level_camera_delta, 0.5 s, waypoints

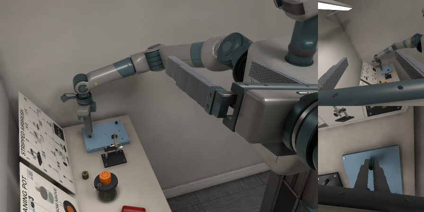R -324 1021 1212, 0 100 0, 0 0 100, 12. L 82 236 413, -39 16 91, 91 24 34, 128. Base. Camera 1078, 0 59 81, 100 0 0

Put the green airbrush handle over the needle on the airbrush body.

R514395488500440500496 L500500500500500500500 B500500500
